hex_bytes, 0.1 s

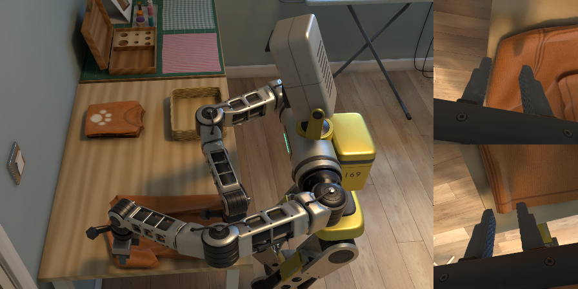R 52 1216 755, 1 100 0, -1 1 100, 27. L -270 1210 721, -13 99 0, -1 0 100, 35. Base. Camera 1271, 0 72 69, 100 0 0

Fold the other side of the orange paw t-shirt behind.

7F97EF8337F280D800C207FD801840800800800AF8800800800
